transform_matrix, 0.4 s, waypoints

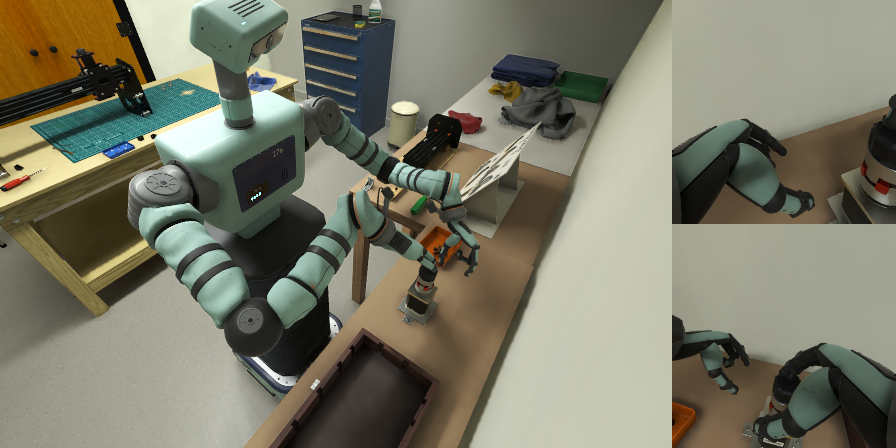R 466 95 1022, 14 55 -82, 98 -21 3, 54, tips 13 6 105, 17 72 105, 7 73 103. L 535 172 960, 5 -57 -82, -100 -8 0, 34, tips 13 -7 105, 13 -71 105, 5 -37 62. Base. Camera 609 -384 1577, -45 56 -69, 79 62 -1
right matrix: 0.150 0.978 0.145 0.466 0.810 -0.205 0.549 0.095 0.567 0.035 -0.823 1.022; gripper: 0.054; thumb: 0.013 0.006 0.105; index: 0.017 0.072 0.105; middle: 0.007 0.073 0.103
left matrix: 0.065 -0.997 0.051 0.535 -0.818 -0.083 -0.569 0.172 0.572 -0.005 -0.821 0.960; gripper: 0.034; thumb: 0.013 -0.007 0.105; index: 0.013 -0.071 0.105; middle: 0.005 -0.037 0.062
base: 0.000 0.000 0.000

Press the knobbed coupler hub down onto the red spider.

right matrix: 0.164 0.979 0.123 0.467 0.810 -0.205 0.549 0.097 0.563 0.009 -0.827 1.007; gripper: 0.053; thumb: 0.013 0.005 0.104; index: 0.017 0.073 0.105; middle: 0.000 0.071 0.107
left matrix: 0.067 -0.997 0.050 0.537 -0.817 -0.083 -0.570 0.173 0.572 -0.003 -0.820 0.959; index: 0.012 -0.072 0.105
